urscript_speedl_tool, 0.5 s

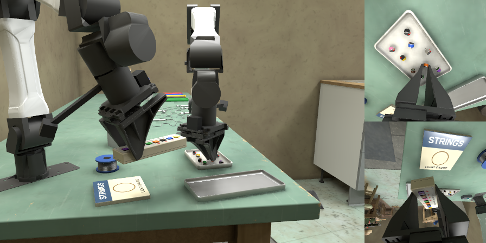R -93 163 518, 39 87 29, -61 1 79, 40. L 73 238 718, -2 100 1, 82 2 -58, 12. Camera 258, 0 20 98, 100 0 0

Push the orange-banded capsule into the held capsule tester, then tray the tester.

speedl(in_tool([0.000, 0.000, 0.000, 0.00, 0.00, 0.00]), a=5) # right
rq_move(154) # right
speedl(in_tool([0.001, -0.001, 0.000, 0.01, 0.01, 0.00]), a=5) # left
rq_move(227) # left
